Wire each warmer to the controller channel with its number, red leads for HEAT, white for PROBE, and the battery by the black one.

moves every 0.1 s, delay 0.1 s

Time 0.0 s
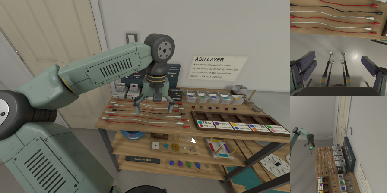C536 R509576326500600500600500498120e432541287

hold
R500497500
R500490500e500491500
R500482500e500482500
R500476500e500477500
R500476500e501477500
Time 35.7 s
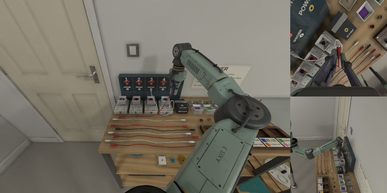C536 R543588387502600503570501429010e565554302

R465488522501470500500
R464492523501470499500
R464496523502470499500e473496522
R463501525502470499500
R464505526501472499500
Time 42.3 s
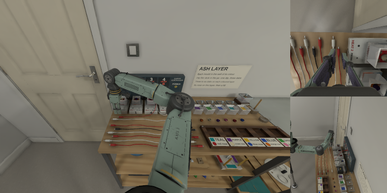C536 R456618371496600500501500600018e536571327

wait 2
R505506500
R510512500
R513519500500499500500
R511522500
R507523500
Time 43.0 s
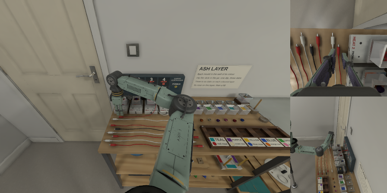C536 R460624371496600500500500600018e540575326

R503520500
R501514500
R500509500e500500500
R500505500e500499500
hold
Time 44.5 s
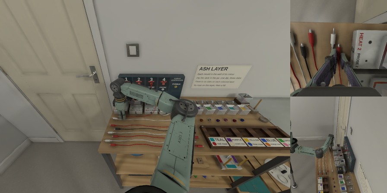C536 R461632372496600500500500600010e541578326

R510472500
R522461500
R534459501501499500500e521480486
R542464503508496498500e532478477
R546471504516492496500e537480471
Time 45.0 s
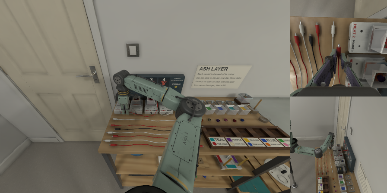C536 R474614372497600505498495600010e550570319

R545478504521486493500
R542484505523482491500
R539488505523480489500
R537490505523480487500e533496462
R535492505522480485500
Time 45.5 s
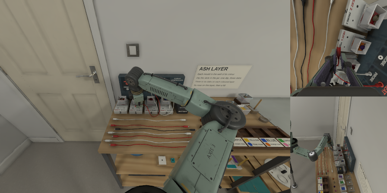C536 R494606374504591541468463587010e569566301

R534494505522480483500
R533496505522481481500
R532498505522483480500
R531499506521484479500
R531501506521486477500
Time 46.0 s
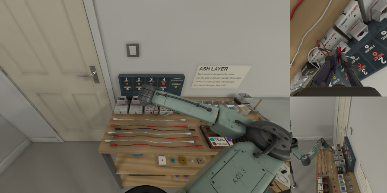C536 R513604377511562578426453548010e582568280

R530503506521488475500
R529505506521489474500
R526507507520491474500
R525511508519493473500
R521515509518496476500
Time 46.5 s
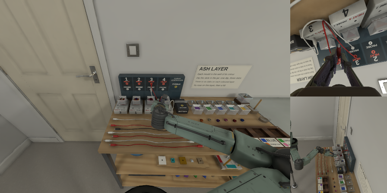C536 R527606380515527595404479521010e588576266

R517519509515497479500
R510519508510498487500
R505517506504499494500
R502510504501500498500
hold
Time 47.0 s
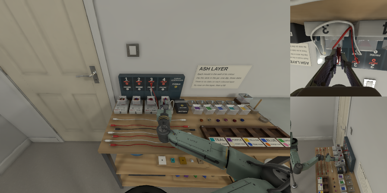C536 R533616384515505599401502515010e588588265

R500500500
hold
R500500500
hold
R500501500
R500503500
R500504501
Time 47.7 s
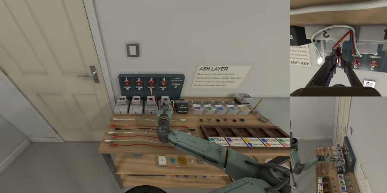C536 R533617384515505599401502515010e588588265

R500504501
R500504500
R500504500
R500504500
R500504500
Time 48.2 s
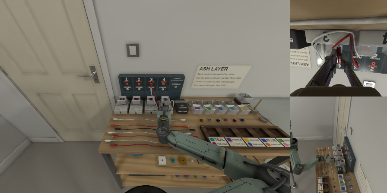C536 R533619384515505599401501515010e588590266

R500505500
R500506500
R500508500
R500511500
R500513500
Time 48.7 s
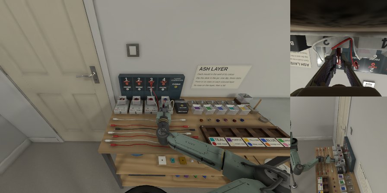C536 R533621385515503599401502515010e588592266

R500514501
R501514501
hold
R501507501
R500503501
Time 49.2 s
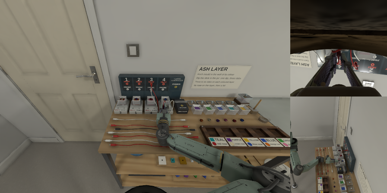C536 R533622385515503599401502515010e588594266

R500500501
R500498501
R500497500
R500497500
hold
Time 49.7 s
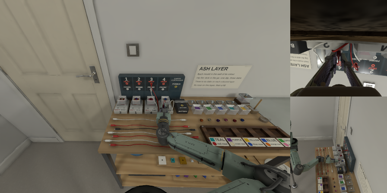C536 R533621384515506599401501515010e588591266

R500497500501500500500
hold
hold
R500497500501500500510
hold
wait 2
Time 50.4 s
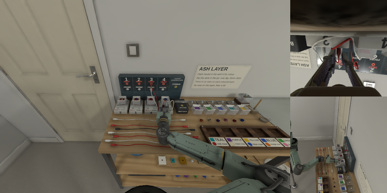C536 R533620384515505599401501515021e588591266

hold
hold
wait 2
R499499494
R498496487500500500497
R497486483498500500500
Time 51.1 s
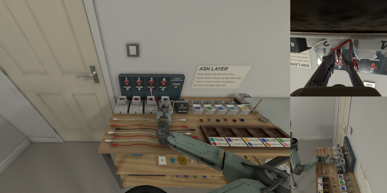C536 R533620382515505599401501515020e588591264

R494476484494500502500
R490472489487501509500
R486474494480503515500
R481476496476504519500
R476480496476506521500
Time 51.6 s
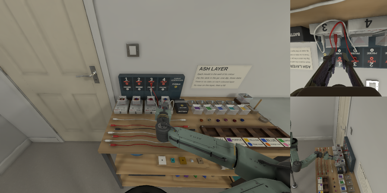C536 R528608377515529595402490519018e587568265

R473482497475509522500e486466525
R467485498473511523500e484481536
R461487497472514524500
R456490496472516522500
R451492495472518521500
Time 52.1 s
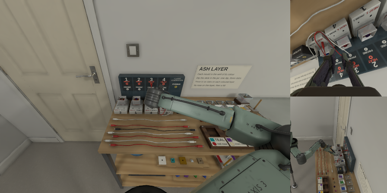C536 R511599375510573568418467547018e577555284

R448496494472520519500e461488553
R447499494474521516500e457489550
R445501493476522513500e455493547
R444505492477522510500e454498544
R445509492479522508500e454502539
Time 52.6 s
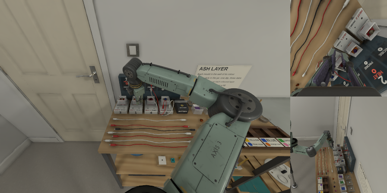C536 R480598372501598521457482588018e555551310

R445513493482522506500e455505534
R444518493487523505500e457507529
R447523492492522503500e462507523
R455529493497520501500e470508517
R466531495500518501500e479509512
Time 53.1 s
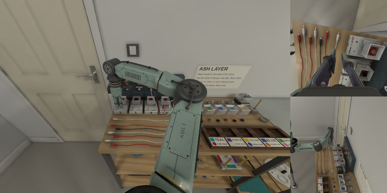C536 R455607368497600500492500600018e533554324

R479529497500513501500e488510508
R490522499500509501500
R497511500
hold
R500500500500500500500
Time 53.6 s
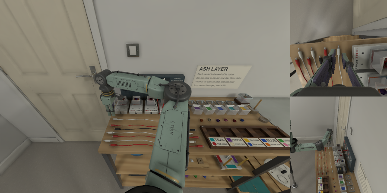C536 R447618367496600500510500599017e530558327

hold
R501501500
R506506500
R511512499500499500500
R512519499500498500500
